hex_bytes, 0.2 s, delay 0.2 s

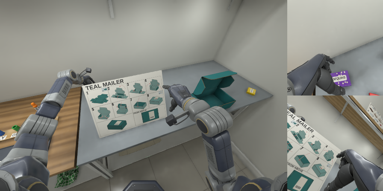R 115 372 354, -16 84 52, -25 -55 80, 72, tips 15 -12 123, 15 106 124, 6 43 74, -10 40 66, -21 39 59. L -373 529 621, 32 94 12, 35 0 -94, 58, tips 15 3 125, 15 -97 125, 6 -44 74, -10 -40 66, -21 -39 60. Base. Camera 1396, 0 71 71, 100 0 0

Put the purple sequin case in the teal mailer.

8008008008008008004038008008008008008008008008008008008008008008007A080E8F08008008008238027D980180183D801800800800800800800800800800800800800
